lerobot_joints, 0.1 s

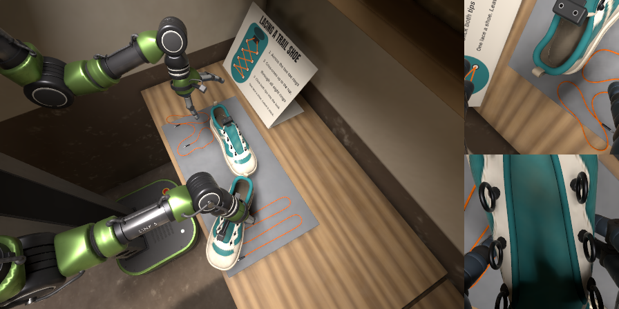R joints 1 -15 102 -32 -61 -124, 408 -277 83, 1 0 -100, -68 74 0, 77, tips 0 -45 146, 12 51 147, -12 48 147. L joints -13 1 107 19 -112 36, 509 99 204, 49 -5 -87, -81 -38 -44, 126, tips 0 75 145, 12 -74 147, -12 -74 147. Torso joints 792. Base. Camera 356 -367 800, 19 36 -91, 88 -47 0
{"right_j1.pos": 0.9, "right_j2.pos": -15.3, "right_j3.pos": 102.2, "right_j4.pos": -32.3, "right_j5.pos": -60.7, "right_j6.pos": -123.6, "right_grip.pos": 61, "right_thumb_x.pos": 0.0, "right_thumb_y.pos": -44.9, "right_thumb_z.pos": 145.5, "right_index_x.pos": 11.5, "right_index_y.pos": 50.7, "right_index_z.pos": 146.7, "right_middle_x.pos": -11.5, "right_middle_y.pos": 47.8, "right_middle_z.pos": 146.7, "left_j1.pos": -12.5, "left_j2.pos": 1.4, "left_j3.pos": 106.6, "left_j4.pos": 19.3, "left_j5.pos": -111.6, "left_j6.pos": 36.4, "left_grip.pos": 100, "left_thumb_x.pos": 0.0, "left_thumb_y.pos": 75.2, "left_thumb_z.pos": 145.4, "left_index_x.pos": 11.5, "left_index_y.pos": -74.1, "left_index_z.pos": 146.5, "left_middle_x.pos": -11.5, "left_middle_y.pos": -74.1, "left_middle_z.pos": 146.5, "t1.pos": 792.4, "forward.pos": 0.0, "left.pos": 0.0, "turn_left.pos": 0.0}

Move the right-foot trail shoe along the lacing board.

{"right_j1.pos": -0.2, "right_j2.pos": -9.4, "right_j3.pos": 97.3, "right_j4.pos": -36.3, "right_j5.pos": -68.7, "right_j6.pos": -112.8, "right_grip.pos": 50, "right_thumb_x.pos": 0.0, "right_thumb_y.pos": -20.0, "right_thumb_z.pos": 141.6, "right_index_x.pos": 11.5, "right_index_y.pos": 28.4, "right_index_z.pos": 145.7, "right_middle_x.pos": -11.5, "right_middle_y.pos": 25.0, "right_middle_z.pos": 144.6, "left_j1.pos": -15.1, "left_j2.pos": 3.5, "left_j3.pos": 103.6, "left_j4.pos": 19.1, "left_j5.pos": -111.6, "left_j6.pos": 35.3, "left_grip.pos": 100, "left_thumb_x.pos": 0.0, "left_thumb_y.pos": 75.2, "left_thumb_z.pos": 145.4, "left_index_x.pos": 11.5, "left_index_y.pos": -74.1, "left_index_z.pos": 146.5, "left_middle_x.pos": -11.5, "left_middle_y.pos": -74.1, "left_middle_z.pos": 146.5, "t1.pos": 792.5, "forward.pos": 0.1, "left.pos": 0.1, "turn_left.pos": 0.0}
